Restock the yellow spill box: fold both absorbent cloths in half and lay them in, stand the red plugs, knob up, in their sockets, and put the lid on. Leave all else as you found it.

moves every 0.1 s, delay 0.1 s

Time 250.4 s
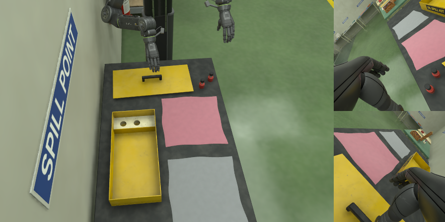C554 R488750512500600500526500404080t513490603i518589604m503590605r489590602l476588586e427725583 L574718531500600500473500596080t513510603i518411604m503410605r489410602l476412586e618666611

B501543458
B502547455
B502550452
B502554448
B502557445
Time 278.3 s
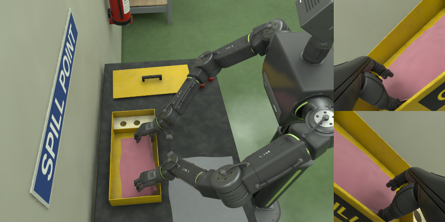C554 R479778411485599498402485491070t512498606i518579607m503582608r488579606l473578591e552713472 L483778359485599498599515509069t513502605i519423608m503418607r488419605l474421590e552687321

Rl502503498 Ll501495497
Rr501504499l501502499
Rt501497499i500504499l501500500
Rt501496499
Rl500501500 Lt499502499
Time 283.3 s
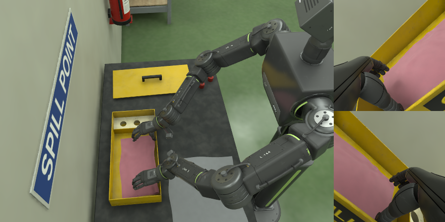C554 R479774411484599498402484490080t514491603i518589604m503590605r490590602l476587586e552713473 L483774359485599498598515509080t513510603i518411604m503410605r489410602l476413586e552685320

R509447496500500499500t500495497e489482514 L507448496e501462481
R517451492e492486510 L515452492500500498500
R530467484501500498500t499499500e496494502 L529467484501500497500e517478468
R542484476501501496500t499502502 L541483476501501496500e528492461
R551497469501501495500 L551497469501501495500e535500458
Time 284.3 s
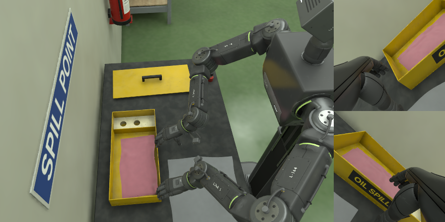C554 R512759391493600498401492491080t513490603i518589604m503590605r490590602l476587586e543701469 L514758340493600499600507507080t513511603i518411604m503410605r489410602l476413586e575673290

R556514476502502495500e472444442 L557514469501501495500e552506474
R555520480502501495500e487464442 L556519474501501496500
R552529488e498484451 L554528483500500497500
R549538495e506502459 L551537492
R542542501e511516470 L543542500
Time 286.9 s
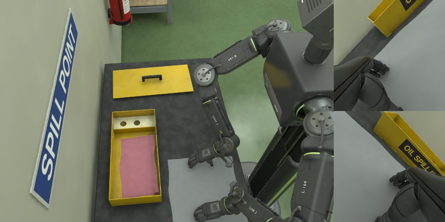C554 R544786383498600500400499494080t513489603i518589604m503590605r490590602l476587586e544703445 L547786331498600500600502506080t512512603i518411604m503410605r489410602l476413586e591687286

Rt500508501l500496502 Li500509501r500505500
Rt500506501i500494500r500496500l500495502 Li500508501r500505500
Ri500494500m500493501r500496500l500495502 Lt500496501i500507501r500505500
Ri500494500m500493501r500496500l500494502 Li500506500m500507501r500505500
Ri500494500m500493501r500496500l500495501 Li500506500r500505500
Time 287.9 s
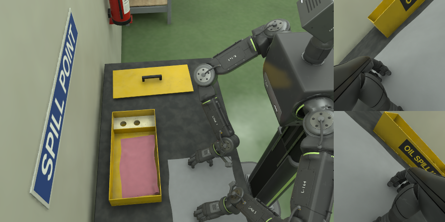C554 R544786383499600500400499494072t512495604i518575605m503586605r490576602l478568594e544703445 L547786331498600500600502506076t512508603i517424605m503414605r490426602l477429592e591687286

Ri500495500r500495500l499503498 Lm500506500r500505500l500504500
Rr500495500l499508498 Li500506500r500505500l500505500
Rr500495500 Lr500505500l500505500
Ri500495500r500495500 Lm500506501r500505500l500504500
R502502502i500495500r500495500 Li500501500m500506501r500505500l500505500
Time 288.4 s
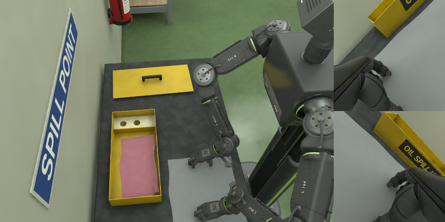C554 R544786383499600500400499494072t512495604i518573605m503585605r490569602l477573592e544703445 L547786331498600500600501506074t512508603i517425605m503416604r490433602l477436592e591687286

Ri500495500m500499500r500495500 Lr500505500l500505500
Ri500495500r500495500 Lr500505500l500505500
Ri500495500m500499500r500495500 Lt501494502i500503501m500502501r500490500l500491501
R501503501r500495500 Lt501488502i500505500m500503500l500484500
Rr500495500 Lt501483502i500508500m500505500
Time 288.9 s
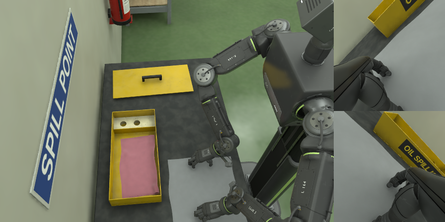C554 R544786383499600500400499494071t513495604i518572605m503586605r490560602l477576592e544703445 L547786331498600500600501506074t512507604i517425605m503416605r490434602l477436593e591686285

Rr500495500 Lt501482502i500509500m500506501
Rr500495500 L501502500
R501502501r500495500 Lt501485501i500507500m500505501r500501500l500501500
Rt500506501i499497500m500498500r500518500 L501503500
R502503501t500512502i499494500m500496501 Lt501487500i500504500m500506500
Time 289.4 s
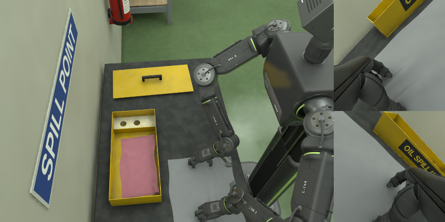C554 R544786383499600500400499494071t512495604i518572605m503586605r490553602l477576592e544703445 L547786331499600500600501506063t512500605i517432605m503417605r490428602l477426592e591686285

Rt501517502i499492500m500495501l500499500 Lt501487500i500504500r500501500l500501500
L501502500t501487500i500504500m500506500r500502500
R500503501t501515501 Lt501486500i500505499m500506500r500503500l500502500
Rl500499500 Li500506499l500502500
R499503501t501513500i500495499m500495500r500499500 Lt501486499i500505499m500505500r500503500l500503500
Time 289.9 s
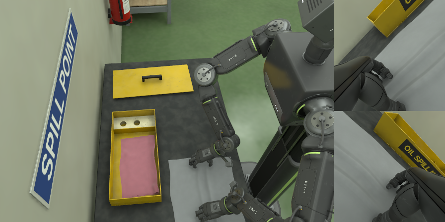C554 R544786383499600500400499493064t512500605i517568605m503585605r490573602l477574592e544703445 L548785331499600500600501506055t512496605i518435605m503422605r490430602l477428592e591686285

Rt501513500 L499503500i500504500m500505500r500503500l500503500
R499502502t501513500i500496500m500494500r500498500l500499500 Lt501486499i500504500m500506500r500503500l500503500
Rt501514500i500497500m500494500r500497500 Lt501486499i500505500m500507500r500504500l500504500
R499503502i500497500m500494500 L500502500t501486499m500507500r500504500l500504500
R499503501t501514499i500497499m500495500r500497500l500499500 Lt501485499i500505500m500507500r500504500
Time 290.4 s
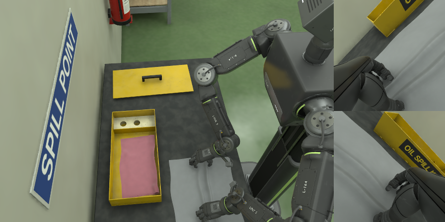C554 R544786383500600500400500493055t512504605i517562605m503581605r490571602l477573592e544703445 L548786331500600500600500506046t512492605i518441605m503426605r490435602l477433592e591686285

Ri500497500m500495500r500497500 Lt501485498i500505499m500507499r500504500l500504500
Rt501514499 Lt501486498i500505499m500506500r500504500l500504500
Rt501514499i500496500m500494500r500496500 Lt501486498i500505499m500506500r500505500l500505500
Rt501514499i500496500m500493500r499496500l500499500 L498502501t501487498i500505499m500505500r500505500l500504500
Rt501514498i500496499r499496500 Lt500490498i500505499m500505499r500504500l500504500
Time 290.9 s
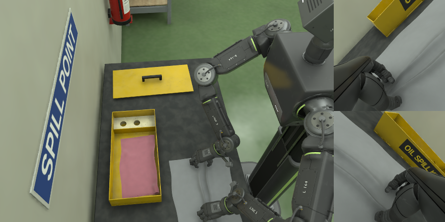C554 R545786383500600500400500493047t512508605i517558605m503577605r490566602l477572592e544703445 L548786331499600500600501506027t513480604i518447604m503434605r490441602l477440592e591686285

R499502502t501515498i500496499m501493500r500496500 L501502501t500493499i500505500m500505500r500504500l500504500
R500502502t501514498m501493500r500496500 L502502501r500503500l500504500
Rt501511499i500497500m500492500r500496500 Lt500496499i500504499m500505500r500504500l500504500
R502502501t501507499i500496500m500492500r500496500l500499500 L502503501t500495499i500504499m500506500r500504500l500504500
Rt500505499i500496500m500491500r500496500 Li500504499
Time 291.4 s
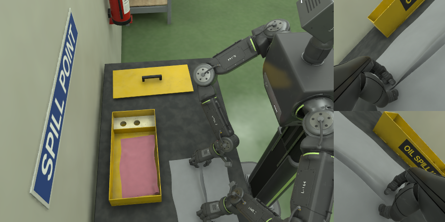C554 R544786383499600500400499494027t513523603i517552604m504573605r489559602l477570592e544703445 L547786331499600500600501506013t513471602i518453604m503438604r490448602l477447592e591687285

R502503501t500505499i500496500m500491500r500497500 Li499504499
Rt500505499m500490499r500497500 Lt500495499i499504499m501506500r500501500l500501500
Ri500497499 Li500505499r500501500l500501500
Rt500505499m500490499r500498500 Li500505499
Ri500498499m500491500 L503503501t501494498m500507499r500502500l500502500
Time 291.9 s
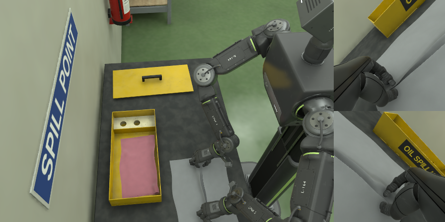C554 R544786383498600500400498493020t513526603i517547604m504570605r489555602l477569592e544703445 L547786331498600500600502506011t513470603i517454604m503439605r490451602l477449592e591687285

Rt501505499r500499500 Li500506498
Ri500499500r500499500 Lm500507499
Ri500498500r500499500 Lr500501500l500501500
Rt500504499m500492499r500499500 Lt500493498m500503500r500502500l500501500
Rr500499500 Li499507498m500502500l500502500
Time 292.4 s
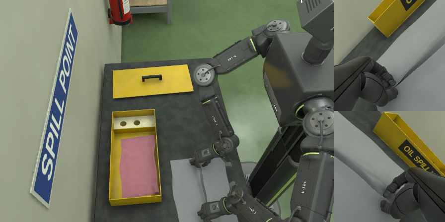C554 R543786383498600500400498493016t513528602i517545603m503568605r489553602l477569592e544703445 L547786331498600500600502506007t514470603i518454604m503446604r490453602l476451592e591686285

R503502501i500498500r500499500 L503502501
R503501501m500492500r500499500 L503501501t500493498i499508498m500502500r500501500
R502500501 L503500501t501492498r500501500l501501500
Rt500504499i500498499r500499500 Li500509498m500502500r500502500
Rt500504499i500497499m500493499r500498500 Lt501492498i500509497l500502500
Lt501492497i499510497m500502500r500502500
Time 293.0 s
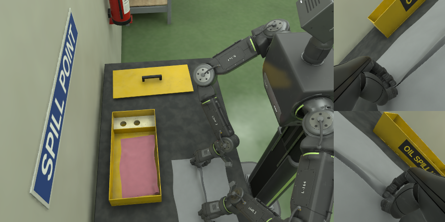C554 R544786383499600500400499494012t513530602i517544604m503564605r490551602l477569592e544703445 L547785331499600500600501506004t513468603i518454606m503449604r490455602l477454592e591686285

Rt501505499 Lr500502500l500502500
Ri500496499m500496499r500499500 Lt501492497i499511496
Rm500496500 Lt501491497m500502499r500502500l500501500
Rt500505499r500499500 Ll500501500
Ri500495499r500499500
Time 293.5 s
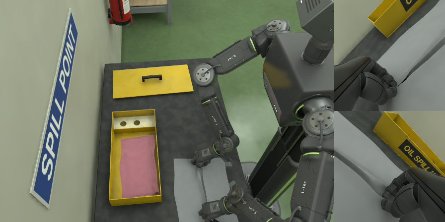C554 R544786383499600500400499494008t513531602i517544604m503559605r490549602l477569592e544703445 L547785331499600500600501506002t513467603i519455606m503450604r490458603l477456592e592686285

Rt500506498m500497499r500498500
R502501502i499494498m500497499 Lm500502500
Rt501506498m500497499r500498500
hold
R502499501 L503500501l500501500
R502497501i500493498e498494497 L503497501i498511496
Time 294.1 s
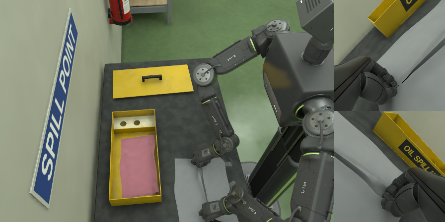C554 R544786383499600500400499494006t513532602i517544605m503557605r490546602l477569592e544703445 L547785331499600500600501506001t513467603i519455606m503451605r490459603l477457592e591686285

R501493501e495488494 L503493501
R501488501t501505499m500498500e492481491 L502488501499499500500r500501500
R500484501t500506499m500498500e490477490 L501485500t501492497m500502499
R500482501m500498500r500499500e490476489 L501483501
R501483501i500494498m500498499e491477490 L501484500
